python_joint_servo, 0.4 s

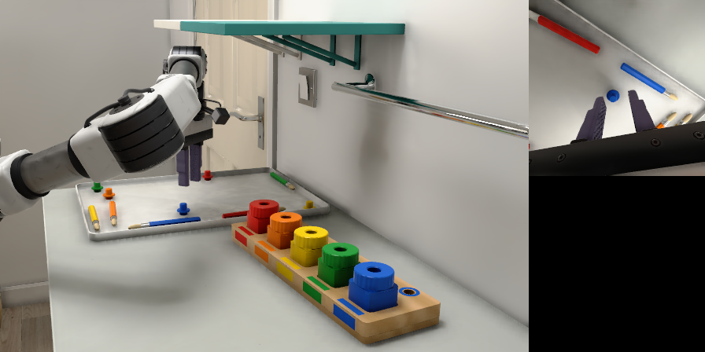R joints 47 110 -72 112 -64 99 117, 637 103 89, -1 -1 -100, -72 -70 1, 33. Torso joints 533. Base. Camera 355 -1025 402, 35 90 -26, 93 -36 1
arm.servo_j([0.814, 1.921, -1.254, 1.963, -1.114, 1.721, 2.040])
arm.gripper.move(0.033)
torso.move(0.533)
base.move(0.000, 0.000, 0.000)

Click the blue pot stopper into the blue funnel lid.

arm.servo_j([0.749, 1.882, -1.294, 2.011, -1.155, 1.685, 1.973])
